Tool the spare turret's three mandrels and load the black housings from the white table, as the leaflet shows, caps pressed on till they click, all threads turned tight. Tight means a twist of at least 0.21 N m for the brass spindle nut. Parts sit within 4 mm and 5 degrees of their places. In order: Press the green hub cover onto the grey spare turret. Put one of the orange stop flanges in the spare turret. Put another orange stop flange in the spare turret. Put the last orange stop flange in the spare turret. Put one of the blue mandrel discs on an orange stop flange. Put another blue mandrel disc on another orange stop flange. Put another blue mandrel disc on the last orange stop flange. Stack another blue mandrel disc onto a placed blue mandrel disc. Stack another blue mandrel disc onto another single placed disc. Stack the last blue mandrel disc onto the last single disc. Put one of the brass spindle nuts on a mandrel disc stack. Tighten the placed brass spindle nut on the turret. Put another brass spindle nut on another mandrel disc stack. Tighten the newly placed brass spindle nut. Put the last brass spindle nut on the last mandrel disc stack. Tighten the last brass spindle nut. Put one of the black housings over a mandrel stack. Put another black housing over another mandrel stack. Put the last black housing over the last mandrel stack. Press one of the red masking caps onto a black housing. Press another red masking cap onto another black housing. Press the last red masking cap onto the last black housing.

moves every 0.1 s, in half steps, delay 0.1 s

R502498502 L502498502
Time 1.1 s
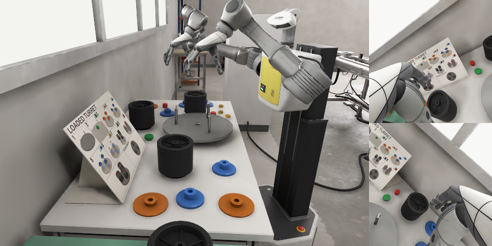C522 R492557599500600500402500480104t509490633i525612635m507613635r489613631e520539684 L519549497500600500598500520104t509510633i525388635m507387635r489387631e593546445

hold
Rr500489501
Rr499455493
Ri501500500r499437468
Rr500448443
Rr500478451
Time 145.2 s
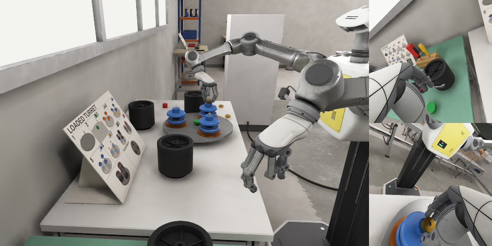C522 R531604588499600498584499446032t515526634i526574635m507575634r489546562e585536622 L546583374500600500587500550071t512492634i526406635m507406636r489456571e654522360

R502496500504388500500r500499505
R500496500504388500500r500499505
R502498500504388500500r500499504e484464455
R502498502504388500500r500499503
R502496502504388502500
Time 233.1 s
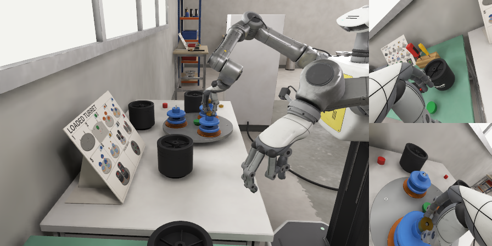C522 R530604541500600500444500583022t515529634i527569636m506566634r489546560e577512588 L546583374500600500587500550071t512492634i526406635m507406636r489456571e654522359

Rt503531489
R496498498500508500500t503531489
R496498498500522500500t503531489
R496500500500534500500t503531489i497483494
R498500500500538500500t503531489m501490496
R500500502500530502500t503531489
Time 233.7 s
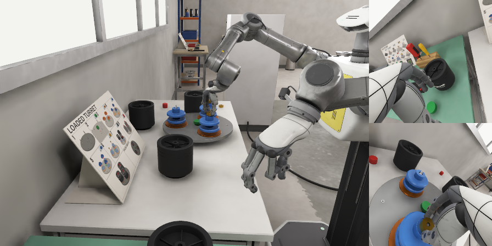C522 R529604541500600500458500591023t515530634i526569636m506568635r489546560e575514584 L546583374500600500587500550071t512492634i526406635m507406636r489456571e654522359

R500498502500518502500t503532488m500488495
Rt503532488
Rt503532488
Rt503533488m500487495
R500500502500508500500t503533488
R500500502498522500500t503533488
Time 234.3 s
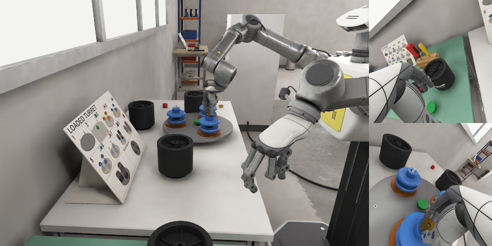C522 R529604541500600500468500595023t515529634i526568636m507569635r489546560e575514583 L546583374500600500587500550071t512492634i526406635m507406636r489456571e654522359

R500500502498532500500t503533488
R500500502500536500500t503533488
R498500502500532500500t503532488m499488495
Rt503532488
Rt503532488m499487495
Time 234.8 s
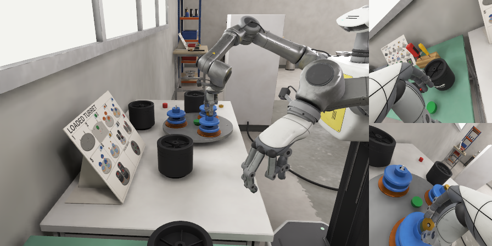C522 R529604540500600500493500600023t515530634i526568635m507569635r489546560e573517580 L546583374500600500587500550071t512492634i526406635m507406636r489456571e654522359

Rt503533488m499486495
Rt503533487
Rt501519494i498492497m500492497
Rt500502500i500499500m500499500
Rt500499500i500501500m500501500
hold
Rt500500499i500501500m500501500
Ri500501500m500501500
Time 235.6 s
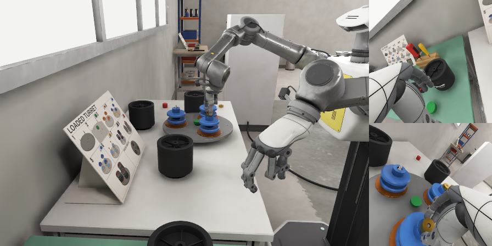C522 R529604541500600500493500600028t515527634i526570635m507571635r489546560e573517580 L546583374500600500587500550071t512492634i526406635m507406636r489456571e654521360

R502498502t500497500i500505500m500505500
Ri500505500m500505500r500498505
Rt500499500m500503500r500497507
Rt500501500r500498508
R502498502500490500500r500499506
R504498502500468500500r500500504e508486504
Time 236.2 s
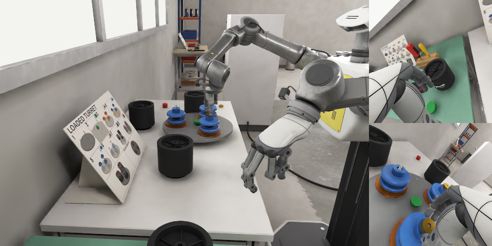C522 R529604541500600500493500600034t514525634i526575635m507576635r489543568e573517580 L546583374500600500587500550071t512492634i526406635m507406636r489456571e654521360

R504498502500444502500
R504498502500422502500
R504496502500414500500
R504498502500426500500
R502498502498448500500
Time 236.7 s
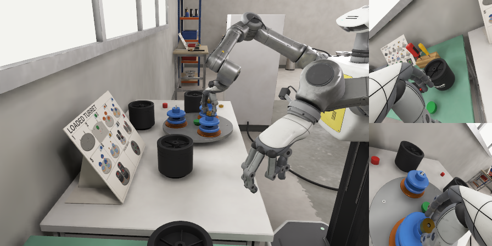C522 R529604541500600500438500578034t514526634i526575635m507576635r489543571e578511590 L546583374500600500587500550071t512492634i526406635m507406636r489456571e654522360

R502498502498474500500
hold
R502500500500500502500
hold
hold
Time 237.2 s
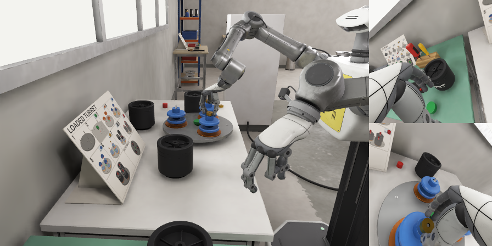C522 R529604540500600500425500567034t514526634i526575635m507576635r489543571e580511593 L546583374500600500587500550071t512492634i526406635m507406636r489456571e654522360

Rt501504500i500496500m500497500
Rt501507500i500495500m500493500
Ri500495500
Rt500499500i500494500m500495500
Rt501507498i499497499m500497499
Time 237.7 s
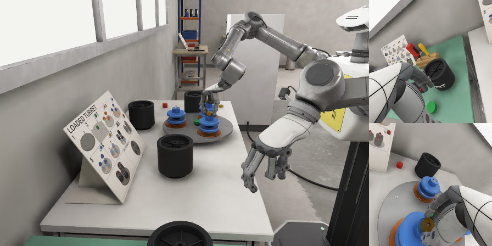C522 R529604540500600500426500567027t515528635i526571636m507571636r489543571e580511593 L546583374500600500587500550071t512492634i526406635m507406636r489456571e654522360

Rt502522494i498491497m500491496r500500498
R504498502t504536487i497486494m499486493r500500497
Rt504535487i498485495r500500497
Rt504537485i498483494m499484493r500500497
Rt504538484i497482493m500484492r500500497
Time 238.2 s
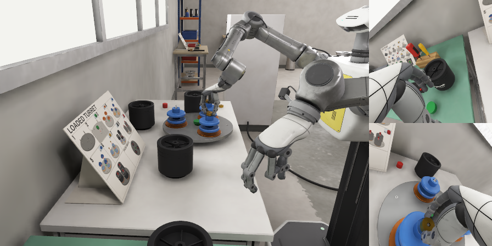C522 R529604541500600500426500567023t515530634i526569635m506569635r489543568e580511593 L546583374500600500587500550071t512492634i526406635m507406636r489456571e654522360

Rt504537484r500500497
Rt504537484r500501497
R500498502500508500500t504537485m499484493r500501497
R500498502500524500500t504537485i498482494r500501497
R500498502500536500500t504537485
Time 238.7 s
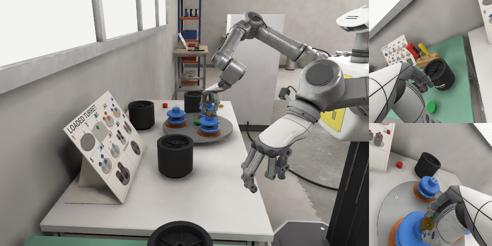C522 R529604541500600500428500570023t515530634i525569635m506569635r489544563e579511591 L546583374500600500587500550071t512492634i526406635m507406636r489456571e654522360

R500498502500540500500t504536485i497483494m500486493r500501498e488504467
R500498502500542500500t503535486m500486494
R500498504500542500500t503534487i496485495m500486494r500502499
R502498504500534500500t503534487i497486495
R504498504500518500500t503534487
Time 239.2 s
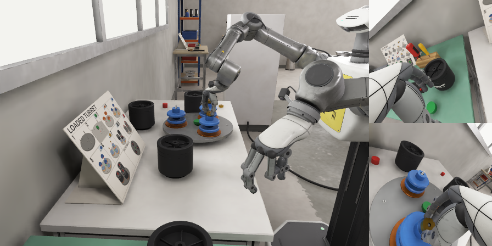C522 R529604540500600499456501590022t515530634i526567635m507569635r489546560e576513585 L546583374500600500587500550071t512492634i526406635m507406636r489456571e654522360

Rt503533487
Rt503533487
Rt503533488i497487496
R504498504500508500500t503533488
R504498504500522500500t503533488
R504498504500534500500t503532488i497488496
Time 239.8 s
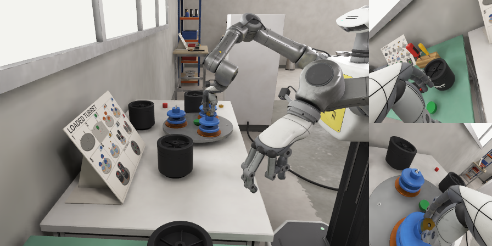C522 R529604540500600499466500594023t515530634i527568635m507569635r489547560e575514583 L546583374500600500587500550071t512492634i526406635m507406636r489456571e654522360

R502498504500538500500t503532488m499486494
R502498504500532500500t503532488
R504498504t503531488
R508498504500508500500t503532488m498484493
Rt503532488
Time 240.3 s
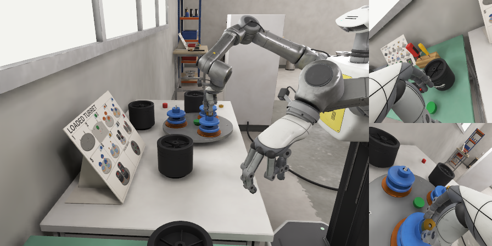C522 R528604540500600499485500599022t515530634i526567635m507571635r489547560e574516581 L546583374500600500587500550071t512492634i526406635m507406636r489456571e654521360

Rt503533488m499483493
Rt501519495i498494498m500490497
Rt500502500i500499500m500499500
Rt500499500i500501500m500501500
hold
Rt500501499i500500499
Rt500501500i500501500m500501500
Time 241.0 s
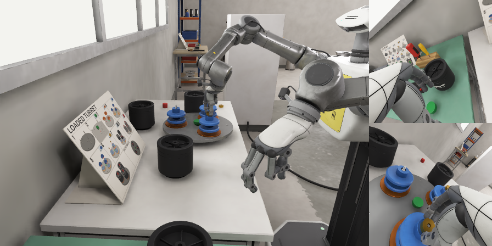C522 R529604541500600500486500599027t515527635i527569635m507572636r489547560e574516581 L546583374500600500587500550071t512492634i526406635m507406636r489456571e654521360

Rt500498499i500504500m500505500
Ri499506500m500504500r500498505
Rm500502500r500497507
Rt500500501r500497507
R502498502500488500500t500501501r500499506
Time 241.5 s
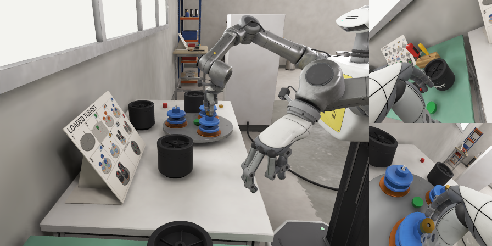C522 R529604541500600500486500599034t514525634i526575635m507575636r489544567e574516581 L546583374500600500587500550071t512492634i526406635m507406636r489456571e654522360

R502500502500466500500
R502498502500458500500
R504496502500470500500r500500501
R504496502500474500500
R502498502500462502500
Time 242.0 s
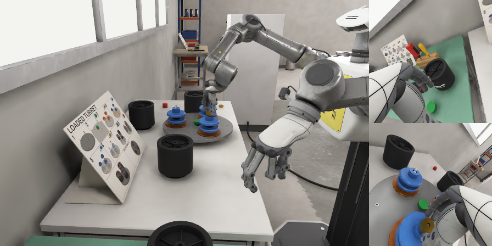C522 R529604541500600500460500592034t514526635i526575635m507575636r489544571e576514585 L546583374500600500587500550071t512492634i526406635m507406636r489456571e654522360

R502498500500460502500
R504498500500476500500
R502498502
hold
hold
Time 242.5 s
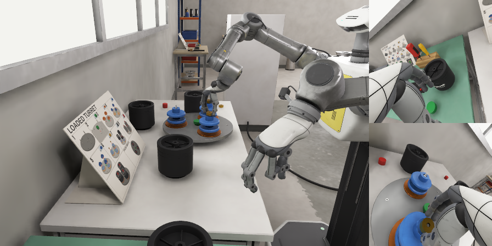C522 R529604541500600500443500582033t514526635i526575635m507575636r489544571e577512588 L546583374500600500587500550071t512492634i526406635m507406636r489456571e654522360

Rt501505500i500498501m500496500
Rt501506500i500495501m500493500
Rt500501500i500491500
Rm500494499
Rt501507498i499497499m500497499
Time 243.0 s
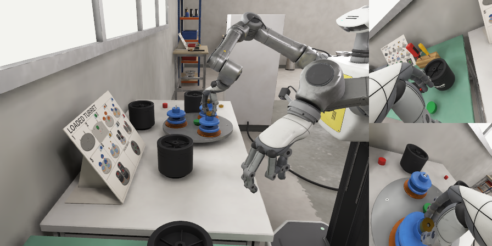C522 R529604541500600500444500583027t515526635i526569636m507570636r489544571e577512588 L546583374500600500587500550071t512492634i526406635m507406636r489456571e654522360

Rt503523493i498492497m499491496r500500498
Rt504536487i498486495m499486494r500500497
Rt504538485i498483494m499484492r500500497
Rt503529491i498487496m500488495r500500497
Rt503531489i497485495m500486494r500500497
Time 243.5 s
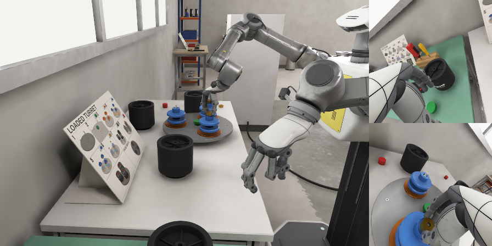C522 R529604540500600500444500583023t515530634i526569635m506569635r489544567e577512588 L546583374500600500587500550071t512492634i526406635m507406636r489456571e654522360

Rt504535486i497484494m500485493r500500497
Rt504537485i497483494m499483493r500501497
R502498502498508500500t504536485m499484493r500501497
R502498504498522500500t504536486r500501497e493504482
R502498504500534500500t503533488i498485495m499485494
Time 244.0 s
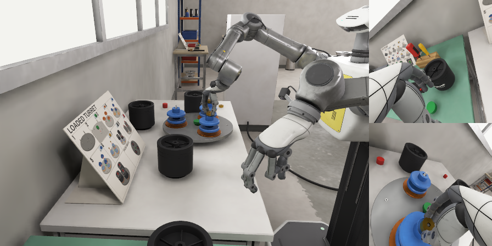C522 R529604541500600499450501586023t515530634i526568635m507569635r489545562e577513587 L546583374500600500587500550071t512492634i526406635m507406636r489456571e654522359

R502498502500540500500t503533488m499486494r500501498
R502498502500542500500t503533487
R502498504500540500500t503532488i497487495r500502499
R504498504500534500500t503531489
R504498504500520500500t503531489i496488496
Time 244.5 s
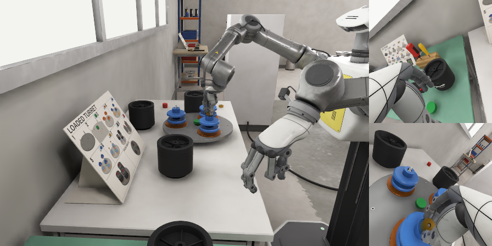C522 R528604540500600499481501598022t515530634i527566635m507570636r489547560e574515581 L546583374500600500587500550071t512492634i526406635m507406636r489456571e654522360

Rt503530489
Rt503531489m500483493
Rt503531488
R508498504500508500500t503531488
R510498504500520500500t503531489
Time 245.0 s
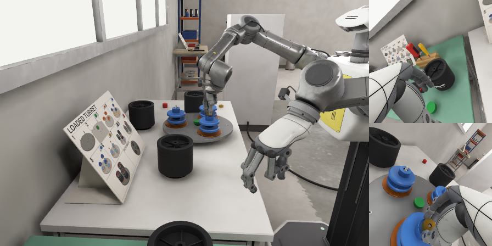C522 R528604540500600499485501599022t515530634i526567635m508570636r489547560e574516581 L546583374500600500587500550071t512492634i526406635m507406636r489456571e655521360

R510498504500532500500t503531489
R510498502500536498500t503531489
R508500502500530498500t503531489m497484493
R506500502500518500500t503531489i498488496
Rt503530489
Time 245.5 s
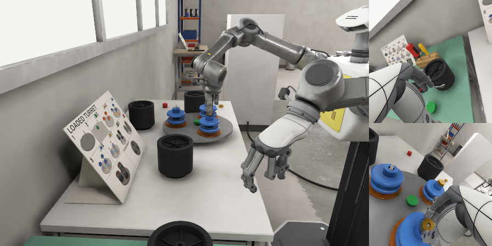C522 R529604540500600500509500600022t515530634i526568635m506569635r489547560e572519579 L546583374500600500587500550071t512492634i526406635m507406636r489456571e655521360

Rt503531489m500486494
Rt503531489
R504498502500508500500t503531489
R504498502500520500500t503531489
R504500502500532500500t503531489
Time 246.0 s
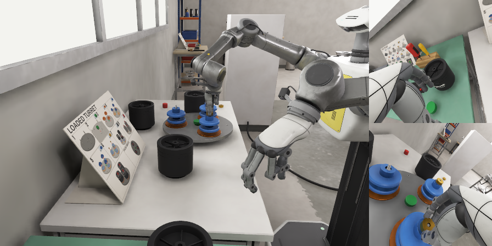C522 R529604540499600500516500599022t515530634i527568635m507569635r489547560e572520578 L546583374500600500587500550071t512492634i526406635m507406636r489456571e654522360

R504500502500536498500t503531489
R504498502500532498500t503531489
R504500502498518500500t503531489
Rt503531489
Rt503531489m499484493
